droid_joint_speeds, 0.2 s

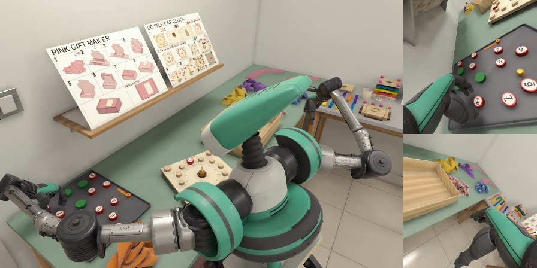R joints 125 138 -67 125 -101 96 -151, 223 -587 207, 1 2 -100, 65 -76 -1, 96, tips 15 -12 123, 21 106 124, 4 106 125, -13 107 122, -28 104 102. L joints 104 58 -87 47 124 -80 -77, 621 448 50, 0 0 -100, -47 88 0, 37, tips 15 -20 124, 24 -73 125, 6 -73 125, -10 -40 66, -22 -39 59. Torso joints 131. Base. Camera -239 528 824, 61 -57 -55, -68 -73 1

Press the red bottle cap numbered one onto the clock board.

[0.00, 0.00, 0.00, 0.00, 0.00, 0.00, 0.00, 0.00, 0.000, 0.000, 0.000, 0.000, 0.000, 0.000, 0.000, 0.000, 0.000, 0.000, 0.000, 0.000, 0.000, 0.000, 0.000, -0.02, -0.01, 0.00, -0.02, 0.00, 0.02, 0.01, 0.61, 0.000, 0.000, 0.000, 0.000, 0.000, 0.000, 0.000, 0.000, 0.000, 0.000, 0.000, 0.000, 0.000, 0.000, 0.000, 0.000, 0.000, 0.000, 0.00]
